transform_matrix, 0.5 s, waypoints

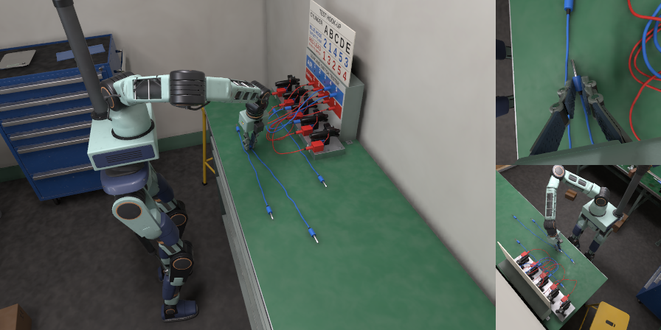R 448 5 885, -8 28 -96, 97 26 0, 13. Base. Camera 203 -1167 1772, 15 75 -64, 97 -24 -6
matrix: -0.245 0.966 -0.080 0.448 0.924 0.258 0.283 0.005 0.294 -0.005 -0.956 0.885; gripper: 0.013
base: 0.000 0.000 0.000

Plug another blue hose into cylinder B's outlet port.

matrix: -0.002 1.000 -0.002 0.467 0.956 0.002 0.293 0.040 0.293 -0.001 -0.956 0.935; gripper: 0.000
